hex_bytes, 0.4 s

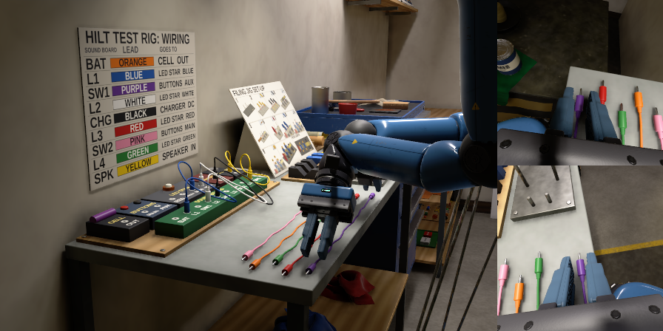R 315 346 1326, 31 67 67, 91 0 -41, 20. L 112 346 881, -32 67 -67, -91 -1 42, 20. Base. Camera 1236, 0 22 98, 100 1 0

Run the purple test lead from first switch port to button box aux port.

7437E58B7800800800C9772D81389D8178017F0C97800800800
